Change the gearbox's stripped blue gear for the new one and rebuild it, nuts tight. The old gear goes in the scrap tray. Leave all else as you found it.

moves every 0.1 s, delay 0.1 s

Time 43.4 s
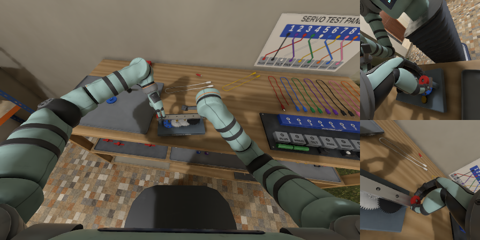C556 R528614338501600500513500599018t513523604i521553605m505553605e583604280 L476614335499600500423499563019t512478604i520446605m506445605e409571298 E501548

R500499498499446501500e542481496 L500498499501446499500t502481494i499508498m499508497
R500499498500446501500 L500498499501446499500
R500499498500446501500e517487500 L500498498500447499500i498508498e476501481
R501499498499446501500 L500499498500447499500t503482495
R501499498499447501500e497488513 L500499498501447500500
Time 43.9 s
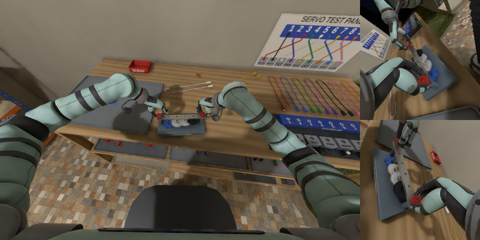C556 R528614338501600499422501562018t513523604i521553605m505554605e598595281 L476614335499600499406499467018t511476604i521446605m505446605e393572287 E501548

R501499498500447501500 L501498498501447500500
R501499498500446501500 L501499498501446499500
R501499498499446500500 L501499499501446500500
R500499499500447500500 L501498499500446500500
R500499499500447500500 L501498499500446500500
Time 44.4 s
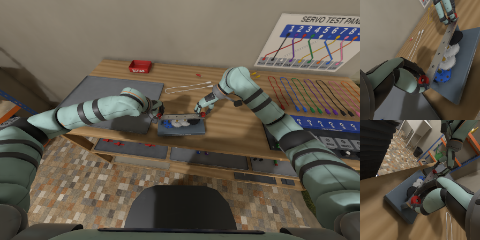C556 R528614338501600500406501466018t512523604i521553605m505554605e589585293 L476614335501600499479499402018t512476604i520445605m505445605e401575292 E501548

R501499498500447499500 L501499499500447501500
R501498499500454499500t501512497i498493498m500494498 L501498499501454502500t503489497i499506498m500505498
R500497499500474500500t500503500i500499500m500499500 L501497499501474502500t501497500i500501500m500501500
Rt500499500i500501500m500501500 L501496499t500501500i500499500m500499500
R501497499t500499500i500501500m500502500 Lt500501500i500498500m500498500
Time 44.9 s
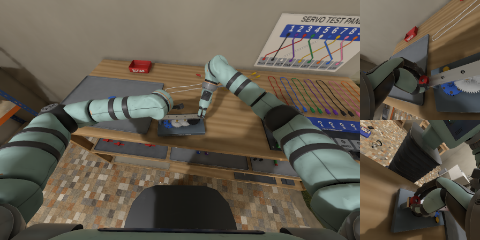C556 R527614338500600500455500411020t513521605i521554606m505554606e578575302 L476614335501600500551499414020t512477605i520445605m505445605e414572300 E501548

R501497499500507499500t500499500i500502500m500502500e500506498 L500497499500506501500t500501500i500498500m500498500
R500498498500527499500t500498500i500502500m500502500 L500498498500526501500t500502500i500497500m500498500
R500499498500546500500t500494499i500508499m500507499 L500499498499545500500t500505500i500495500m500495500
R500499499500553500500t500495500i499507500m500506500 L500499498500553500500m500495500
R500498499500554500500t500497500i499505500 L500498498501554499500t501504500m501497500
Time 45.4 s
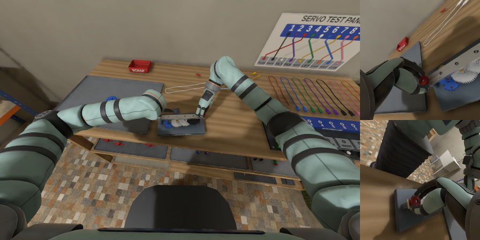C556 R528614338501600500418501442029t513518604i521559605m505560605e587584294 L476614335500600498506498400028t512481605i520440605m505440605e403577292 E501548

R501498499501554501500m500501500e525523472 L499498499501554499500
R501499500501553501500t500501500 L499499500500554499500i500499500
R500499499501553501500 L500499500500554499500
R500499499501554501500e511514480 L500498500500553498500
R500499499501554501500 L499498500500553499500
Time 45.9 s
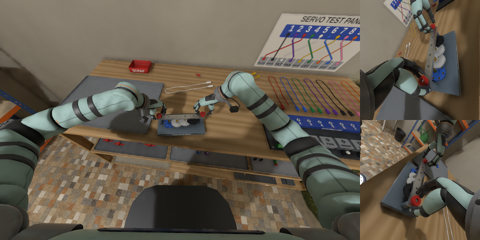C556 R528614338502600499408502540033t512516604i520562606m505562605e599593282 L476614335498600500417498444033t513484605i520438605m506438605e393572287 E501548

R499498499501553501500e494512494 L500498500500553499500e518503514
R499498499501553501500 L501498500499553499500
R500498499501554500500 L500498500499554499500
R500498499501554500500e463515508 L501497499499554500500
R499498499501551500500t500504500i500495500m500496500 L501497499499551500500t500495500i500504500m500504500
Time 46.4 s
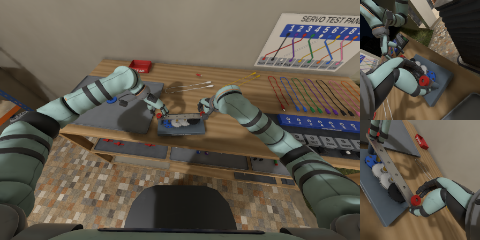C556 R528614338500600499486501599033t512517604i520562606m505562605e589600282 L475614335500600500409500541033t513484605i520438605m506438605e407572297 E501548

R499497499501544499500t500505500i500494500m500495500 L501498499500544500500t500494500i500505500m500505500
R499497499501537499500i500494500m500495500e436526489 L501498498500538501500i500505500
R498498499501532499500t500504500i500494500m500495500e423528475 L500498498500532501500t500495500i500505500m500505500
R499500498500519499500t500499500i500494500m500495500e445517480 L500499498500519501500t499500500i500505500m500505500
R499501497500506498500i500494500m500495500 L500500498i500505500m500505500
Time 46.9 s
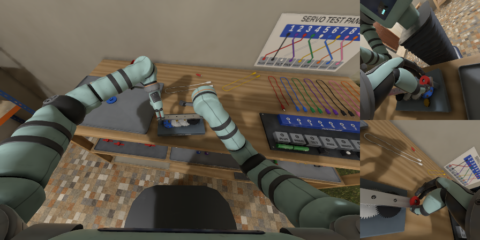C556 R527614338498600499555502584022t512521604i520555606m505556605e556613274 L476614335500600500459500591022t513479605i520444605m506444605e421567304 E501548

R500501498t501504499i499497499m500498499 L501500499t500501500i500506500m500499500
Rt501512498i499494498m500495498 Lt500494499i499502499m500502499
Rt502518495i498491496m499492496 Lt501486497i499505498m499505498
Rt502518494i498489496 Lt501480494i498508497m499509497
Rt502518494i498488496m499490496 Lt501482495
